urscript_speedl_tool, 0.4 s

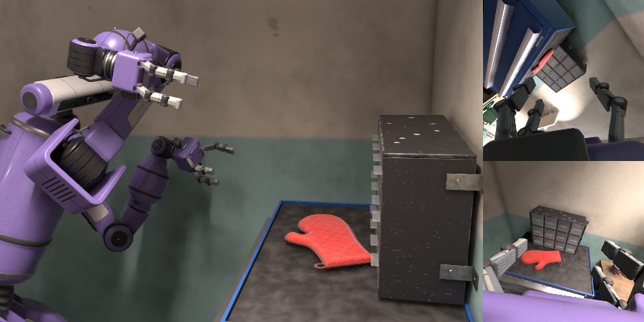R -115 120 1068, 95 29 -11, -13 3 -99, 128. L -80 416 1499, 84 11 -54, 51 -54 67, 103. Camera 666, -1 26 96, 100 4 0

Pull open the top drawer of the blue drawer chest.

speedl(in_tool([0.000, 0.000, 0.000, 0.00, 0.00, 0.00]), a=5) # right
rq_move(0) # right
speedl(in_tool([0.089, -0.065, 0.102, -0.06, -0.03, 0.67]), a=5) # left
rq_move(79) # left
